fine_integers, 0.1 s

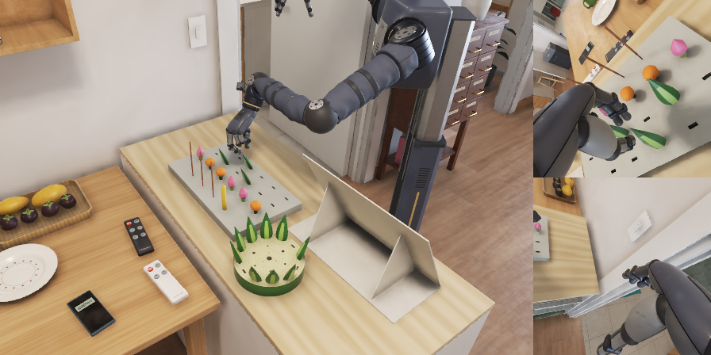R 402 -181 455, 0 0 -100, 100 0 0, 96, tips 15 -12 123, 21 106 124, 4 106 125, -13 107 122, -28 104 102. L 558 214 125, -19 7 -98, -77 -63 11, 20, tips 15 -29 125, 24 -64 125, 6 -64 125, -10 -40 66, -21 -39 59. Base. Camera 412 1485 959, 4 -80 -60, -100 -6 2
40210,-18077,45537,-22216,-22211,0,9600,1495,-1197,12308,2112,10566,12424,395,10619,12530,-1255,10669,12162,-2815,10436,10223,55837,21449,12531,27977,-13419,-3113,2038,1499,-2879,12493,2387,-6416,12521,634,-6417,12542,-970,-4015,6574,-2109,-3928,5923,0,0,0

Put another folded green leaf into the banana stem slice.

40212,-18064,45526,-22216,-22212,1,9600,1493,-1192,12310,2112,10562,12425,393,10616,12531,-1256,10666,12164,-2816,10434,10224,55557,21328,11117,27974,-13424,-3118,947,1599,-3979,12193,2287,-6016,12421,634,-5917,12342,-970,-4015,6474,-2109,-3928,5823,0,1,-3
